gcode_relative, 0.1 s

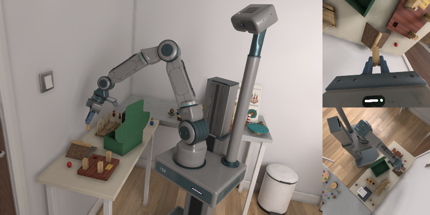R 311 -484 190, 35 -22 -91, 53 85 0, 19. Base. Camera 953 546 758, -71 -60 -37, -67 74 9

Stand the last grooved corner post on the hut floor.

G91 G1 X7.9 Y13.2 Z-7.9 A-0.3 B-0.2 C7.0 S0.3
